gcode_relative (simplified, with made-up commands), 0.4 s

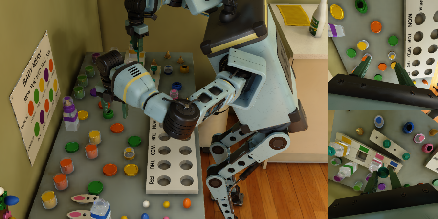R 506 -39 195, 0 0 -100, -77 64 0, 30. L 474 407 181, 0 0 -100, -98 18 0, 68. Base. Camera 92 1408 1050, 15 -76 -63, -98 -20 0

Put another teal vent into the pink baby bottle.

T1 G91 G1 X38.2 Y-10.8 Z5.5 A0.1 B0.4 C0.0 S20.3
T2 G91 G1 X-13.3 Y95.3 Z-8.3 A0.0 B0.0 C0.6 S68.1
